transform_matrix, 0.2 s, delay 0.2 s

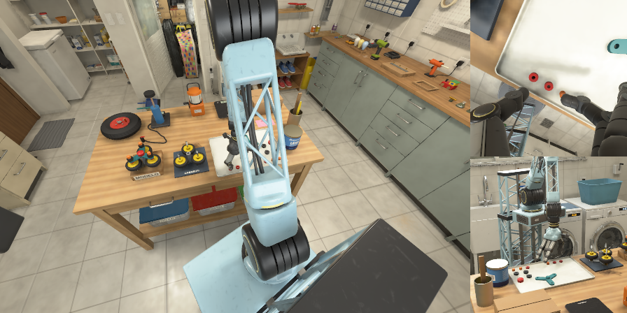R 510 -202 940, 0 0 -100, 18 -98 0, 58, tips 0 -50 175, 30 125 157, 0 32 161, -30 125 157. Camera 4 159 1710, 54 -36 -76, -56 -83 0
matrix: 0.984 0.177 0.004 0.510 0.177 -0.984 0.005 -0.202 0.005 -0.004 -1.000 0.940; gripper: 0.058; thumb: 0.000 -0.050 0.175; index: 0.030 0.125 0.157; middle: 0.000 0.032 0.161; ring: -0.030 0.125 0.157

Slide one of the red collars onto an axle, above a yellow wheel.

matrix: 0.984 0.175 0.004 0.509 0.175 -0.984 0.002 -0.203 0.004 -0.001 -1.000 0.932; gripper: 0.035; thumb: 0.000 -0.032 0.158; index: 0.030 0.125 0.156; middle: 0.000 0.025 0.160; ring: -0.030 0.124 0.157
